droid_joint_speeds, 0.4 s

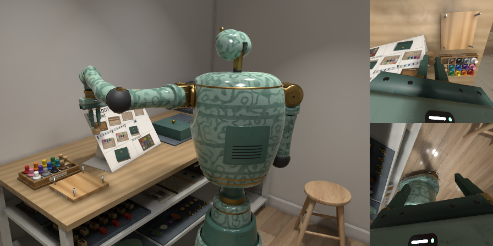R joints 1 0 -4 100 38 -116 43, 351 -216 691, 0 0 -100, 0 -100 0, 110. L joints 90 133 -75 109 146 -130 53, 105 615 1083, -9 -6 -99, -49 87 -1, 17. Torso joints 340. Base. Camera -1333 388 1573, 94 -11 -32, -11 -99 2

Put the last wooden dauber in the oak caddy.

[0.00, 0.00, 0.00, 0.00, 0.00, 0.00, 0.00, 0.00, 0.01, -0.09, -0.11, -0.59, -0.10, 0.03, 0.16, 1.00, 0.000, 0.000, 0.000, 0.000]
